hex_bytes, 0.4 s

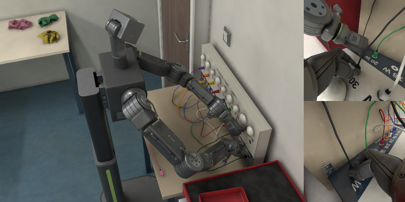R 382 1385 1088, 76 64 -11, -22 42 88, 1, tips 15 30 104, 14 50 106, 6 38 53, -9 36 47, -18 35 43. L 362 1268 1162, 63 63 44, -21 -42 89, 1, tips 15 -31 104, 14 -50 106, 6 -38 52, -9 -36 47, -18 -35 43. Base. Camera 1440, -4 67 74, 100 6 0

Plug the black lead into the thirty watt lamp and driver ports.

8017FF7FB800800800FFD8008008008008008008008008008008008008008008007F480A821800800800FFF800800800800800800800800800800800800800800800800800800
